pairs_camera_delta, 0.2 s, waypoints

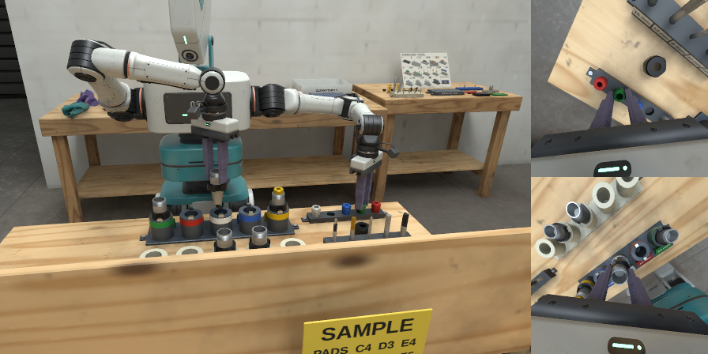R -135 -1 1073, -1 92 38, -81 -23 54, 37. L 308 85 1249, -1 92 39, -63 30 -72, 28. Base. Camera 611, 1 -92 -39

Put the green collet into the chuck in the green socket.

R: position x=+3 y=-8 z=+14 rotation rx=-0.1 ry=+3.5 rz=+1.5 grip=-35 | L: position x=+0 y=+0 z=+0 rotation rx=-0.1 ry=+0.0 rz=+0.0 grip=-28 | base forward=+0 left=+0 turn_left=+0.0
